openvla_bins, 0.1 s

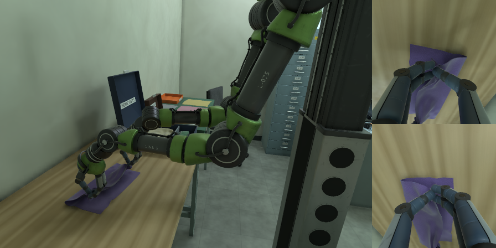R -244 165 1012, -17 93 33, 94 26 -23, 0, tips 0 -6 145, 12 3 146, -12 3 146. L -325 233 794, -17 91 37, -97 -22 9, 0, tips 0 6 141, 12 -6 144, -12 -6 144. Base. Camera 1356, 5 -95 -31

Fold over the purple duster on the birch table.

129 130 128 128 128 126 0 128 128 128 128 128 128 128 128 128 130 130 127 128 129 126 0 128 128 128 128 128 128 128 128 128 128 128 128
